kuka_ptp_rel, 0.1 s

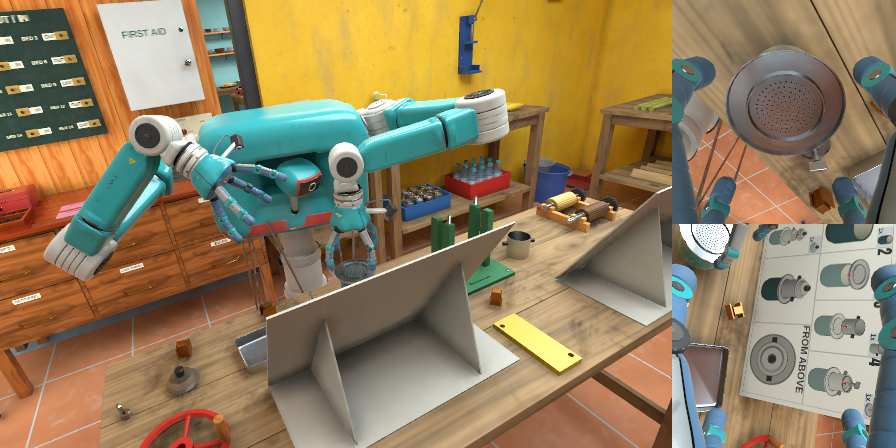R joints 59 41 -19 129 83 -88 94, 387 -78 1097, 25 69 -68, 97 -22 14, 126, tips 0 -73 123, 72 0 123, 0 72 123, -72 0 123. L joints 93 46 -82 126 -88 79 124, 325 102 923, 0 -2 -100, 90 43 -1, 108, tips 0 61 123, 61 0 123, 0 -60 124, -61 0 124. Torso joints 410. Base. Camera 1050 -42 1358, -89 14 -43, 20 97 -11

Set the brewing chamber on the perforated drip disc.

R: PTP_REL {A1 0.14, A2 0.01, A3 0.02, A4 0.39, A5 -0.01, A6 -0.09, A7 0.42}
L: PTP_REL {A1 0.07, A2 0.09, A3 0.04, A4 0.44, A5 -0.08, A6 0.00, A7 0.38}
L: GRIP(108.8)
SET_base({forward -5.6, left -0.9, turn_left 0.85})
